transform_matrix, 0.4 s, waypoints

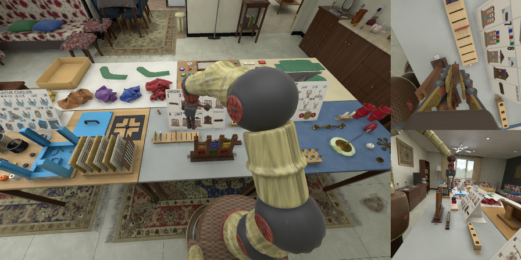R 522 221 239, 1 1 -100, 98 -20 1, 15. Base. Camera 3 197 915, 58 0 -81, 1 -100 0
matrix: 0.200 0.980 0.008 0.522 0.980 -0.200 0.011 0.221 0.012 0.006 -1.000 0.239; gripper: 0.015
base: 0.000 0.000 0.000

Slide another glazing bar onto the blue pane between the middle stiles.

matrix: -0.029 1.000 0.003 0.455 1.000 0.029 0.004 0.108 0.004 0.003 -1.000 0.293; gripper: 0.000
